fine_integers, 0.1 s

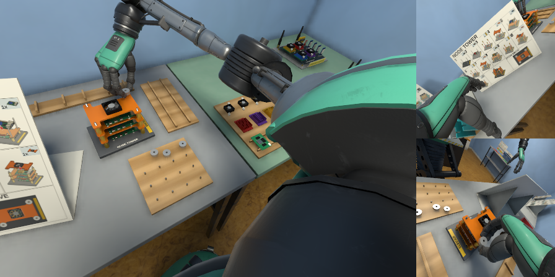R 567 -241 118, -1 2 -100, -27 96 2, 16, tips 14 32 124, 24 64 125, 6 62 125, -10 40 66, -22 39 60. L 384 372 213, 0 0 -100, -88 48 0, 96, tips 15 12 123, 21 -106 124, 4 -106 125, -13 -107 122, -28 -104 102. Base. Head -46 46. Camera 112 -57 483, 38 -50 -78, -71 -70 10
56715,-24147,11841,4230,-31065,-302,1622,1436,3169,12448,2382,6361,12519,590,6220,12525,-987,4012,6579,-2161,3889,5977,38359,37207,21252,16067,-26955,-27,9600,1513,1200,12309,2106,-10567,12423,400,-10621,12529,-1251,-10690,12154,-2811,-10440,10220,0,0,0,-7992,8038

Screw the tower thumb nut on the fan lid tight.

56612,-24294,11905,-2601,-31338,-207,12,1636,4269,12148,2282,5961,12419,590,5820,12325,-987,4012,6379,-2061,3989,5777,38292,37156,21344,16076,-26966,-39,9600,1513,1200,12309,2106,-10567,12423,401,-10621,12530,-1250,-10690,12154,-2811,-10440,10220,-2,-5,-1,-7992,8038
